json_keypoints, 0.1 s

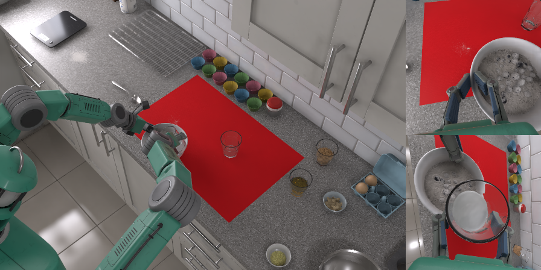R 684 -60 133, 61 21 -76, 75 -44 49, 68. L 721 77 76, 60 -23 -77, -19 -97 15, 6. Camera -74 -745 1493, 49 36 -79, 59 -81 -1
{"right": {"points": [610.5, -85.1, 224.6, 651.0, -40.4, 111.9, 717.4, -79.1, 154.8]}, "left": {"points": [649.5, 105.2, 168.8, 718.5, 64.9, 78.4, 723.3, 90.0, 74.6]}}

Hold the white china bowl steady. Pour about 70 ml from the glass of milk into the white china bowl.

{"right": {"points": [609.9, -85.7, 225.6, 656.0, -43.9, 116.6, 711.5, -76.4, 152.5]}, "left": {"points": [648.8, 105.3, 169.8, 718.2, 66.5, 79.2, 722.6, 89.2, 75.9]}}
